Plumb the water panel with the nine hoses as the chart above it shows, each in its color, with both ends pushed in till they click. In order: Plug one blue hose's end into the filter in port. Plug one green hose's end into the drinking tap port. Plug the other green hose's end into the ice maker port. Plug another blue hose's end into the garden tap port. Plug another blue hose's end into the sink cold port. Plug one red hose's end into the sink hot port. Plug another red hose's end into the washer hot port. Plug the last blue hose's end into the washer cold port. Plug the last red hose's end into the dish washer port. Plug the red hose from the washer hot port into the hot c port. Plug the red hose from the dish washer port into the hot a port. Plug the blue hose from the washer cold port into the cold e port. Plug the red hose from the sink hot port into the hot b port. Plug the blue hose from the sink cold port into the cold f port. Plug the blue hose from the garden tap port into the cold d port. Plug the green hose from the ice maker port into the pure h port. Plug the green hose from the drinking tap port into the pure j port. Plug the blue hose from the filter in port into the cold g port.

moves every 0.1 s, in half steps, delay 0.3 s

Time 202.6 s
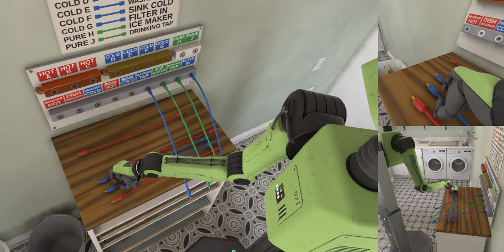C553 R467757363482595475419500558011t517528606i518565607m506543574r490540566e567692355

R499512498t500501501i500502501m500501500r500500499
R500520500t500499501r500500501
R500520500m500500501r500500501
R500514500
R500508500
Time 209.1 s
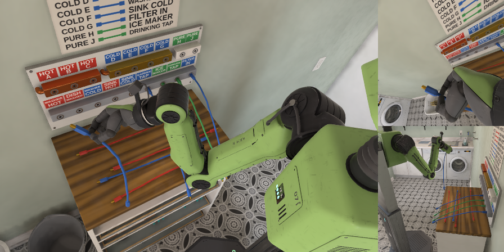C553 R462645338430541441462549579000t517537607i519553609m507545563r490544556e535681341

Rt502515491i503485490m500501498
Rt502513493i503487492m500500499
hold
R501500497i503487491m500500501r500500501
Rm500500501
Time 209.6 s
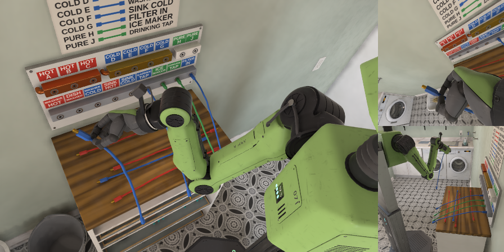C553 R462645338431541440462549578000t517537607i519553609m507546561r490544555e535681341

hold
hold
hold
R519542495483510489500
R537584495469524479500
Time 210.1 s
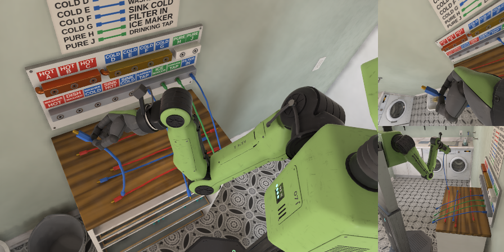C553 R463645337431541440461549578000t517537607i519553609m507545562r490544556e535681340

R537602519469532473500
R530600547479538471500
R527596569487540471500t502515491i503485490
R532590578492540473500t503517489i504483488
R544580580498540477500t503520487i504481485
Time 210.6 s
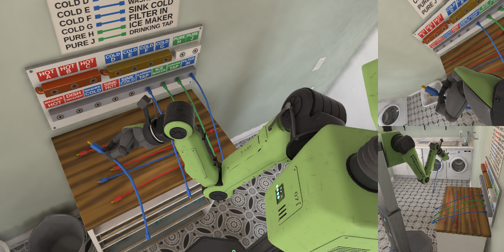C553 R469665341426542448489569572000t517537607i519553609m507545562r490544556e549688342

R558566579501540480500t503517490i504483488
R573554580505538485500t503519488i504481486
R583544578507536489500t504522485i505479483
R589534576510534492500t504521486i505480484
R587526577512532491500
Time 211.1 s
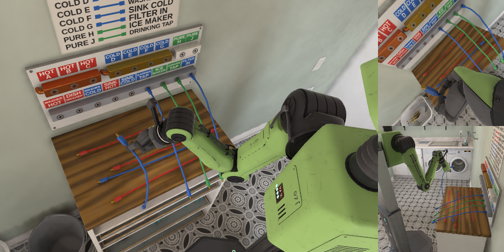C553 R483685363421556476528569567000t517537607i519553609m507545562r490544556e567691360

R560532583516528486500
R521540588518522479500
R479552590515516471500t504524483i505478481
R452560592511512464500t505526481i506476479
R443560589504510464500
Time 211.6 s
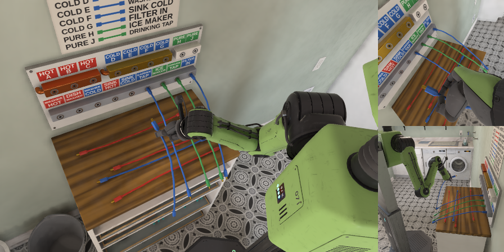C553 R500695386425566505553556564000t517537607i519553609m507545562r490544556e584686380

R444554586500510464500
R451548582496508465500
R457542575492508467500
R461538569489506470500
R466532565489504474500
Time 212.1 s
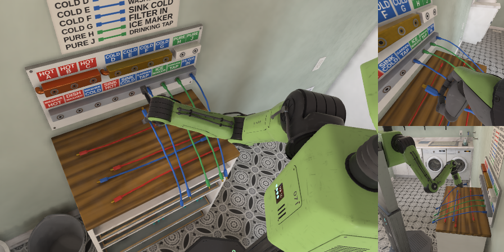C553 R488712409450586513573533559000t517538607i519553609m507545562r490544556e563682384

R471524561491504482500
R475516556492502490500
R482510545
R488506532
R493502517
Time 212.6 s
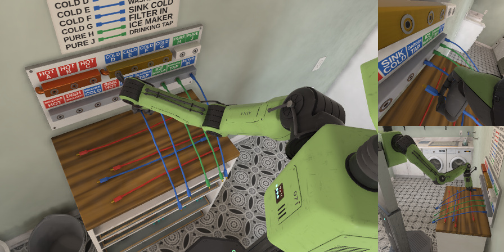C553 R480720427470595506582522553000t517538607i519553609m507545562r490544556e544673387

Rt504522485i505478483
Rt503518489i504482487m500500499r500500499
Rt502514492i503486490
Rt502513492i503486490
hold
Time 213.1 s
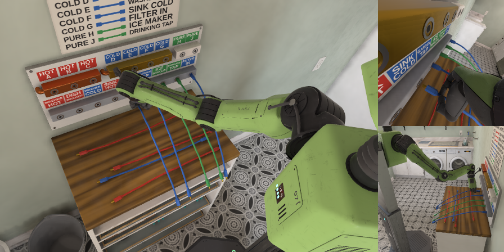C553 R478721431470595506581523554000t517538607i519553609m507545562r490544555e541670388

R501500502m500500501r500500501
R499500503
hold
hold
hold
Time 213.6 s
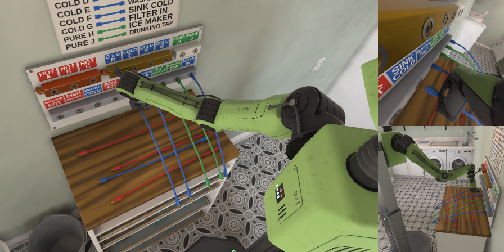C553 R478721431470595506581523554000t517537607i519553609m507545562r490544555e541670388

hold
hold
hold
hold
R504498501
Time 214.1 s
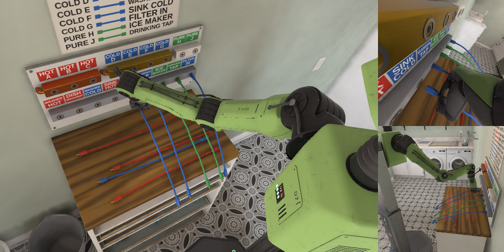C553 R478721432469595506581523554000t517537607i519553609m507545562r490544556e541670388

hold
R503498503
R499498504500500500500
R498498505
R496500506
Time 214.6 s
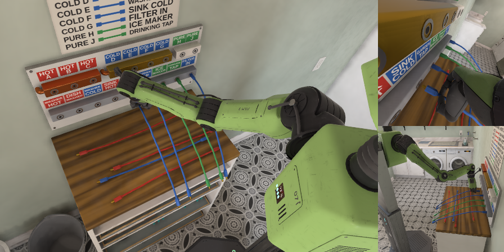C553 R479721432470595506581522554000t517537607i519553609m507545562r490544556e541670388

R496500506
R496498506
R495498508
R493498511
R493498511501500502500
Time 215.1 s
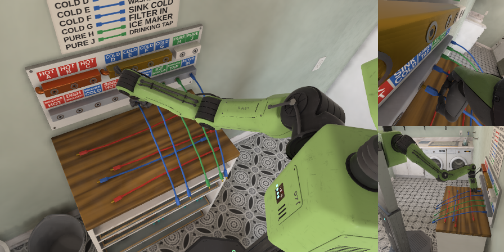C553 R478721433470595506581523554000t517537607i519553609m507545562r490544556e540669389

R493498509t502515491i503485489
R493498509t503517489i504483487r500499500
Rt503520487i504481485
R496500506500500500500t504522485i505479483
Rt504524483i505477481
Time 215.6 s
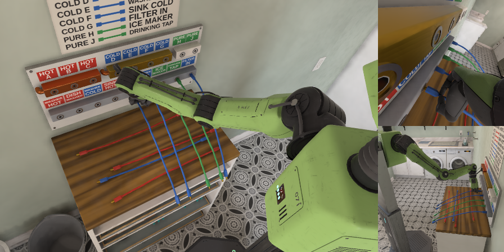C553 R477720435469595506581523554000t517537607i519553609m507545562r490544556e539667389

Rt505526481i506476479
R498500505
hold
R491500512498500501500
R488498519
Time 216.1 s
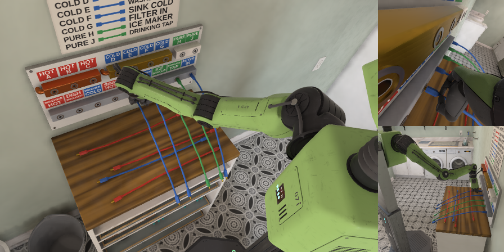C553 R477720435469595506581523554000t517538607i519553609m507545562r490543556e539667389

R485494523499500503500
R484494525
R482494526499500504500
R480494528
R483498530
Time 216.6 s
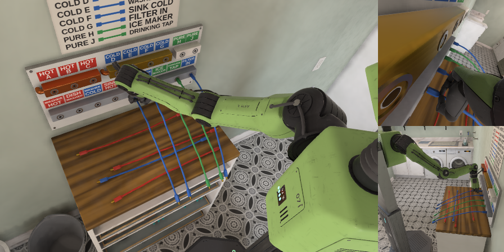C553 R476720436469595505581524553000t517538607i519554609m507545562r490543556e536665389

R485502529
R488502526i506475478
hold
hold
R496498508500500500500
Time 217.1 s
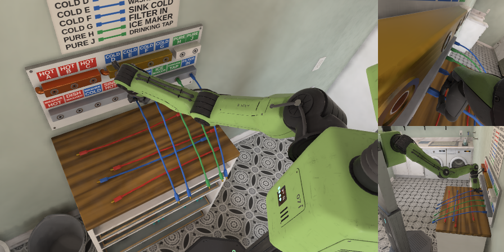C553 R475720437468595505581525553000t516538607i519554609m507545562r490543556e536665390

R504500492502500499500
R504502494t504518487i505482485m500499503r500499502
Rt502504496i501498494m500499506r500499505
R501498497t501493500i499509498m500499509r500498509
Rt501492501i499511499m500499505r500498508
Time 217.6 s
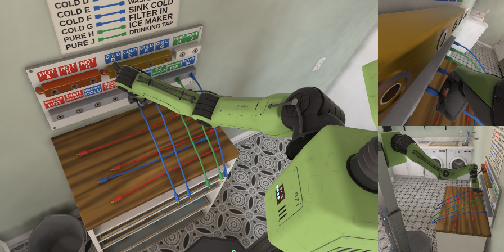C553 R476721436468595506581524554000t517538607i519553609m507545563r490543556e538667389

Rt501491501i499510500m500500502r500499505
Rt500496500i499504500m500500502
Rm500500504
R499498498t500501500
R503488497499500498500
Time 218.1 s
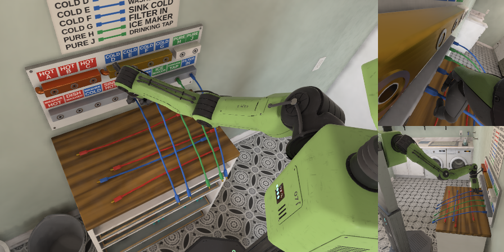C553 R476720436468595506581524553011t518529607i518565607m507544571r490540566e538667389

R508478497501500497500
R512468498503500497500
R515460499503500497500
R515456499503502497500
R514462497503502497500
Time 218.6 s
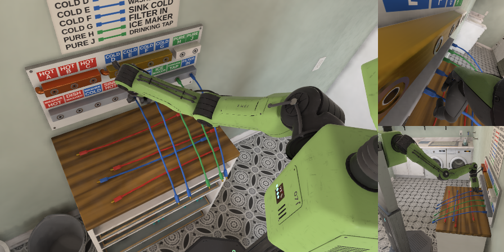C553 R477716436470595507581522554009t518530606i518565607m507543574r490540566e539667390

R508478497
hold
R500498500
hold
R499498496500496500500t499501500i500498501
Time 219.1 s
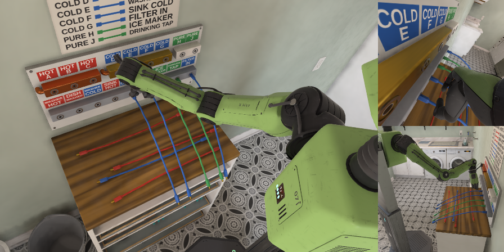C553 R480709435472596509582519553009t518530606i518565607m507543574r490540566e541667392

R492498471501478504500t500503499i501497499m500500499
R480498445503458508500t500501500i500498500m499500500
R471514436501444508500t501504498i501496498m500500499r500500499
R465534438498436505500t500499500i500501500m500500501r500500501
R463548439499432503500i500501501
R464552441501430504500r500500501
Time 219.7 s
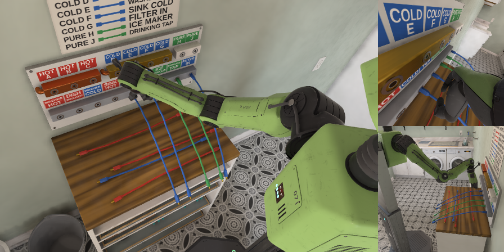C553 R477709428467594503569521570006t518532606i518563607m506543574r490540566e547672389

R471554438504432505500
R479556435506432504500
R485560435508432504500
R490562436510432505500
R495564434513432506500
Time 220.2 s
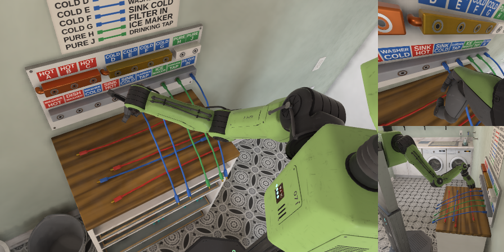C553 R469722411469594484514521597007t518531606i518563608m506543575r490540567e555681381

R501564432515434507500
R505568432517436511500
R509574435517442513500
R510578452512458509500
R507572472506476504500
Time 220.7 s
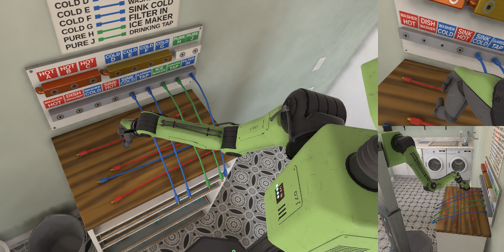C553 R468738394477595478453509588008t518531606i518563608m506543575r490540567e566688373

R502546489501490504500
hold
R502502499
hold
R499502498
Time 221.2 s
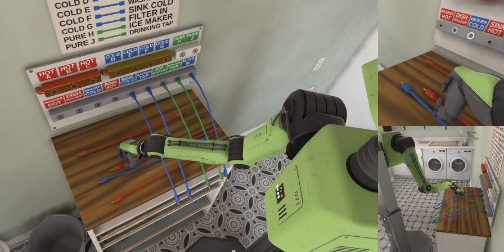C553 R469754385477595480431499572008t518531606i518563608m506543575r490540567e568690367

R497512499t500502500i500497499m500500499r500500499
R496522499t500500501i500499500
R497526499499498498500t500502500i500498499
R499522498t499495500i499505500
R502514499t499488501i498513500m500500501
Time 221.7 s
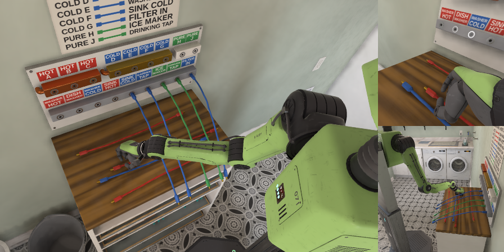C553 R469756385477595479431499572006t518532606i518562608m506543574r490540566e567690367

Rt499488500i498513500
Rt499491500
Rt499494500
Rt499496500
R500498500
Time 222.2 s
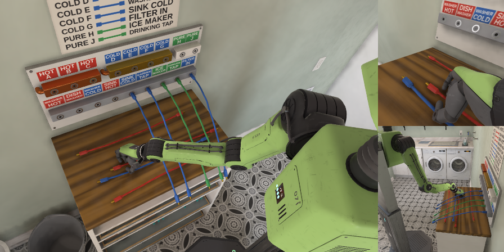C553 R469760385478595479430500572023t517521606i516574608m506543574r490540566e566690366

R500490500t500501500
R500482500
R500486500
hold
R500500500500500500500
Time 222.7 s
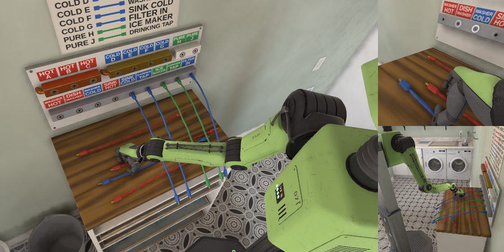C553 R469758385478595479430500572027t516517607i516575607m506543575r490540566e567690366

Rt501504500i501496500
Rt501512500i501488501
hold
Ri501495500
Ri501497499
Rt500496499i501496498m500500499
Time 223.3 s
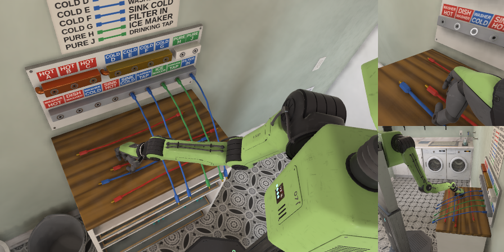C553 R469757385478595479430500572015t517525607i517568608m506543575r490540566e567690366

Rt501503497i502488495m500500497r500500498
Rt500502500i499500500m499500500r500500501
Rt501507498i501496499m500500499r500500499
Rt500500501i499506502m500500502r500500501
R500502500i499504502
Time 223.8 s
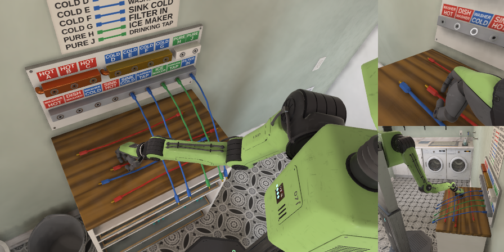C553 R469757385478595479430500572005t518530605i519557605m506543573r490540565e567690366

R500512500i499504502r500500501
R500522500
R500520500
R500514500
R500506500500500500500
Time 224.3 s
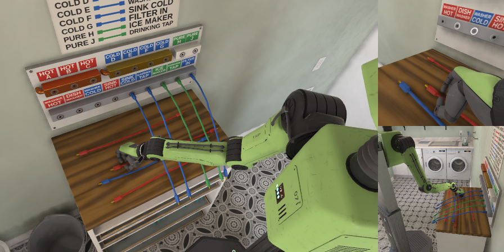C553 R469759385478595479430500572006t518532606i518563608m506543575r490540566e566690366

R500506500
hold
Rt500504501i500496500
Ri500495500
Ri501495500
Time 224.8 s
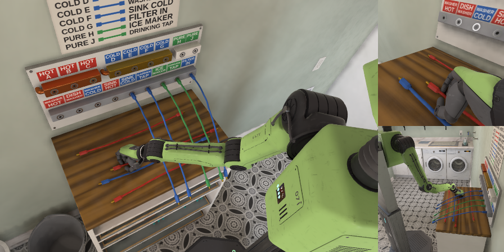C553 R469761385478595478430500572006t517532606i518563608m506543575r490540566e565690366

Rt501504500i501495500
Ri501495500
Ri500495500
Rt501499500i500494499
hold
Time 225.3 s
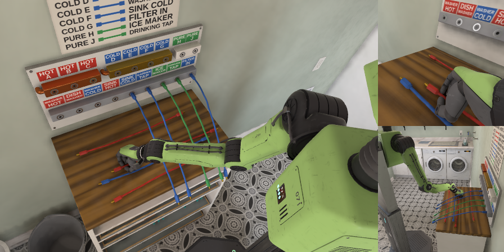C553 R469761384478595478430500572001t517534607i519556608m506543575r490540566e565690365

Ri501495498
Rt501505498i501495497
Rt502515493i503487491m500500497r500500498
Rt504523486i505480484r500500497
R498504505t504526483i506478481m500500497
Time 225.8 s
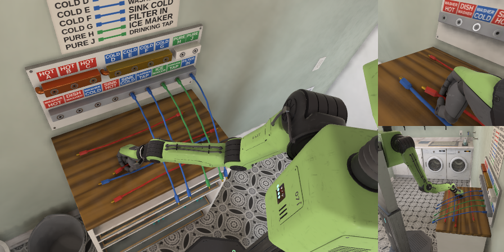C553 R469761384478595478430500572000t517533606i519552608m506543574r490540566e565690365

R498496505i506478481m500500497r500500497
R498488505m500500497r500500497
R499476504m500500497
R501464502501502502500t503522486i505480484m500500497r500500497
R502458499t503518489i504483487m500500497
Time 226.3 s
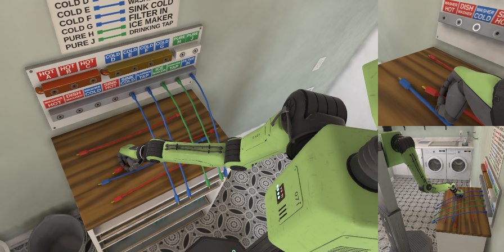C553 R469760385478595479430500572000t517535606i519551608m507543570r490540561e565690366

R502460499t502514493i503487491m500500497r500501497
R499474498502500499500t502513493m500500497r500501497
Ri503487491m500500497
R499500498m500501498r500501499
Rr500502499
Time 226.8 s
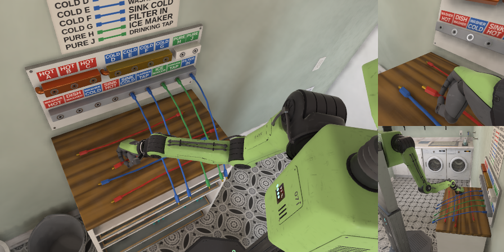C553 R469751385477595480431499572000t517535607i519552609m507543565r490541557e569690368

R499496498m500501499
R490468497498504505500
R481434494494508513500
R477406489491512516500
R477388483488514519500
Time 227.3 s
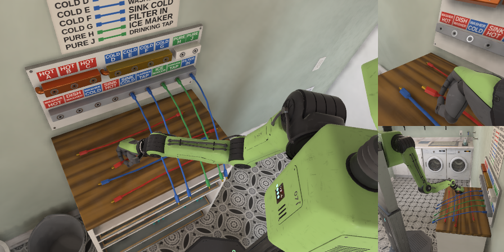C553 R468748385476595479432499573000t517535607i519551609m507545562r490543555e569690368

R481378481487516517500t502515492i503486490
R487376481485518516500t503518490i504484488
R489378487483524512500t503520488i504482486
R488382496481528505500t503522486i505480484
R474388509482532498500t504524484i506478481
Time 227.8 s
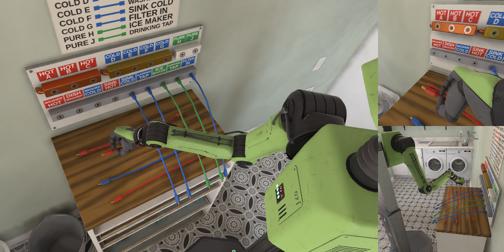C553 R462718381458587474443497582000t517535607i519551608m507545562r490543555e570689371

R455394523483534493500t504526482i506477479
R446396526485530493500
R448398521487524494500t504525483i506478481
R458410513489518498500t504523485i505479483
R470424506491512499500t503519489i504482487m500501499r500501499
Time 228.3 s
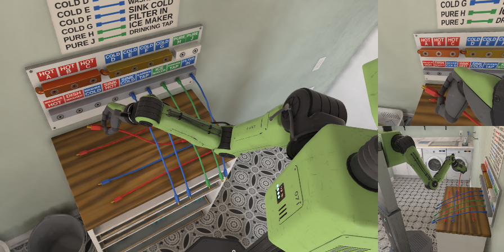C553 R453688384451583474469511594000t517535606i519551608m507545562r490543555e550683374

R480442503494508500500t502515492i503486490
R484452502494506500500t502514493i503487491
R485456499494506500500m500500501r500499500
R486456497494504502500r500499501
R488458496496504501500
